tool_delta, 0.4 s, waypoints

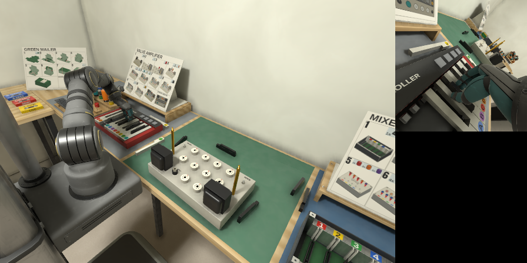R -347 554 929, 4 100 -1, 82 -4 -57, 18, tips 13 24 105, 18 54 105, 3 55 106. Base. Camera 610, 3 56 83, 100 -5 0

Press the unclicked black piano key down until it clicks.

R497493484511499506499t500500500i500500499m500499499 B500500500
